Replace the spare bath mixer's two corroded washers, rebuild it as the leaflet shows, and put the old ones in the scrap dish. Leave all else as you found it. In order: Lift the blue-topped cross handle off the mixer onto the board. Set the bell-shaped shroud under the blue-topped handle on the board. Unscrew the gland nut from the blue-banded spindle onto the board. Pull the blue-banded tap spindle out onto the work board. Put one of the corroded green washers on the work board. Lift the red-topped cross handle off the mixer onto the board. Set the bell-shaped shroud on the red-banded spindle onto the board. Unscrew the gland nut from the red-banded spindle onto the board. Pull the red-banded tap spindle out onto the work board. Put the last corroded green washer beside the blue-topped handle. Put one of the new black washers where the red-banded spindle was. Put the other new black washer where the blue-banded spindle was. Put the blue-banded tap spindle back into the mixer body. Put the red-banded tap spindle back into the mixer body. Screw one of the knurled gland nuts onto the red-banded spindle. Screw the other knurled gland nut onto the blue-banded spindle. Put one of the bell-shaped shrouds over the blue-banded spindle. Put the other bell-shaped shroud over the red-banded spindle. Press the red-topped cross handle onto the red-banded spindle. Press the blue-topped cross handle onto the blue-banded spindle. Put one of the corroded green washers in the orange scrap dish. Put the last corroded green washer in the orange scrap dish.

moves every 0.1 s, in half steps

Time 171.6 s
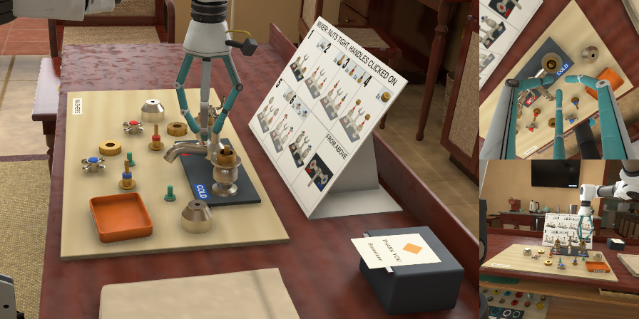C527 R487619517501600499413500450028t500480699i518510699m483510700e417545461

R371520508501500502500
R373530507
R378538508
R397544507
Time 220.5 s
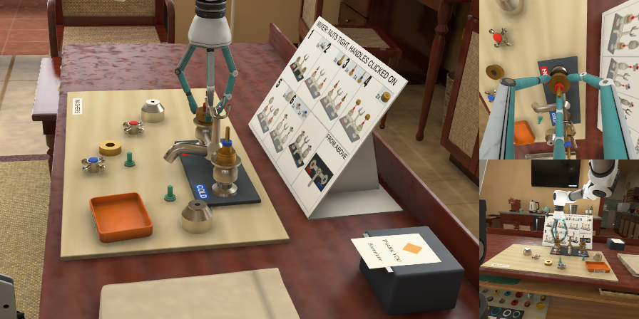C527 R488629560500600500589500455040t500474699i523512699m478514699e428544494

R498500501500612500500t500521494
R498500501500622500500m526482490
R498498501500624500500
R498498501500626500500e495514503
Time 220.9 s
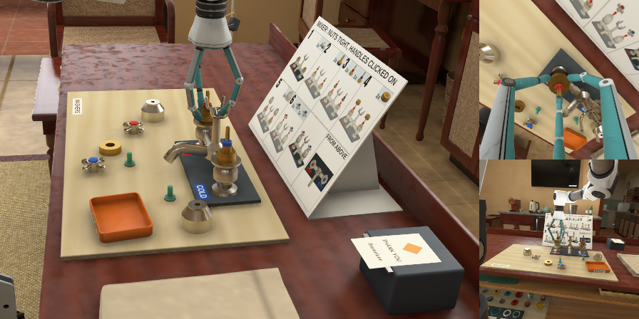C527 R488629560500600500535500406040t500474699i523512699m477514699e428545495

R497500502499626498500
R497500502499626498500
R496498501500626500500
R497498500500626500500i474487491m526481490
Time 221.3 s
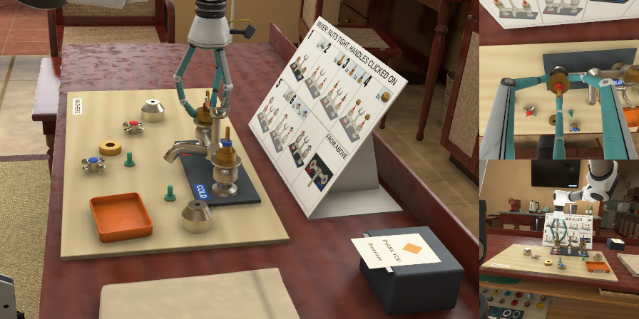C527 R488629560500600500459500409040t500474699i523512699m478514699e427547495

R498498501500626500500
R497498502499626498500
R497498502499626498500
R497498502500624500500
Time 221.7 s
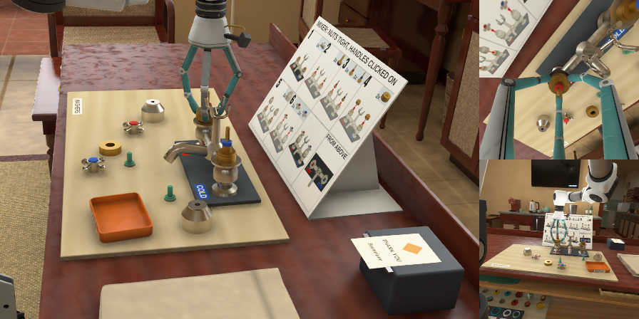C527 R488629560500600500407500464040t500474699i522513699m477513699e426549495

R497498502500624500500
R497498502500626500500e492516506
R497498502499626498500
R497498502499626498500
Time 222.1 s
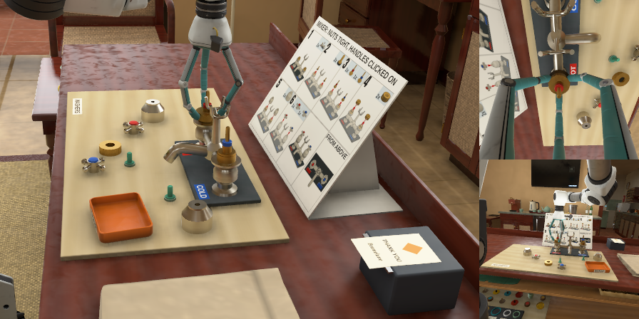C527 R488629560500600500408500540040t500474699i522513699m477513699e425551496

R497498502499626498500
R497498502500618500500
R497498502500582500500
R498498501500542500500
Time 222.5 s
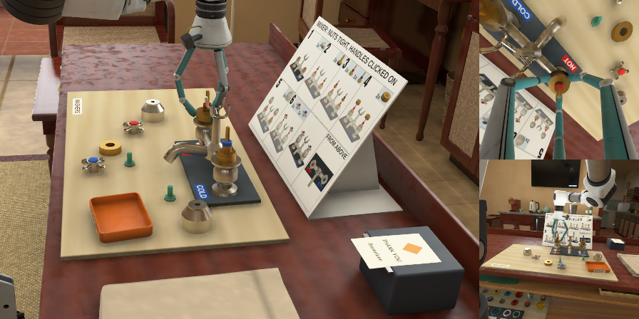C527 R488629560500600500450500586040t500474699i523513699m477513699e424553497

Rt500521494m525481489
hold
hold
R497498502499544498500
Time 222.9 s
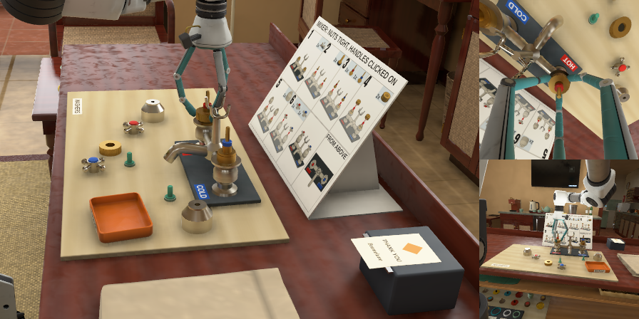C527 R488629560500600500453500588040t500474699i523513699m477513699e424553497

R497498502499584498500
R497498502500578500500
hold
Rm524480490
